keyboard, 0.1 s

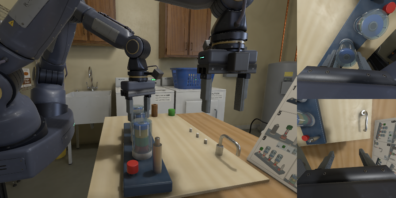R 168 77 343, 0 100 0, 98 0 18, 72. L -33 149 516, 0 100 0, -77 0 -64, 57. Base. Camera 280, 0 17 99, 100 0 0

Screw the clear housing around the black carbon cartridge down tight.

L> e12 x5
